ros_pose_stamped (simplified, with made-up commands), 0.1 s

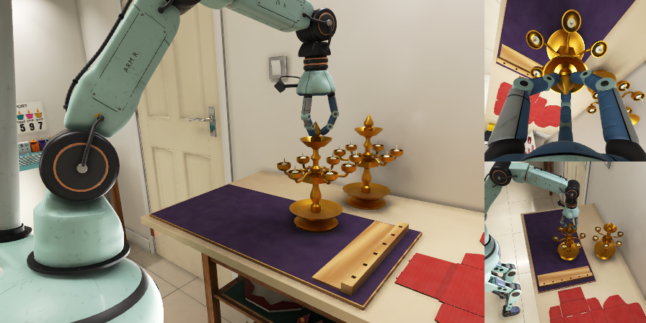R 484 -205 273, 0 0 -100, 100 -5 0, 21, tips 0 -18 146, 17 8 146, -16 11 146. Base. Camera -299 -571 418, 76 60 -25, 60 -79 -6
pose: {position: {x: 0.4836, y: -0.2054, z: 0.2730}, orientation: {x: -0.723, y: -0.691, z: 0.002, w: 0.002}}
gripper: {position: 0.0208}
thumb: {thumb_x: 0.0000, thumb_y: -0.0177, thumb_z: 0.1458}
index: {index_x: 0.0166, index_y: 0.0085, index_z: 0.1459}
middle: {middle_x: -0.0156, middle_y: 0.0106, middle_z: 0.1463}
base: {forward: 0.0000, left: 0.0000, turn_left: 0.000}

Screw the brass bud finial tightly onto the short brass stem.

pose: {position: {x: 0.4839, y: -0.2064, z: 0.2730}, orientation: {x: -0.874, y: -0.487, z: -0.002, w: 0.000}}
gripper: {position: 0.0190}
thumb: {thumb_x: 0.0000, thumb_y: 0.0110, thumb_z: 0.1283}
index: {index_x: -0.0181, index_y: -0.0098, index_z: 0.1183}
middle: {middle_x: 0.0185, middle_y: -0.0115, middle_z: 0.1177}
base: {forward: 0.0001, left: -0.0001, turn_left: 0.000}
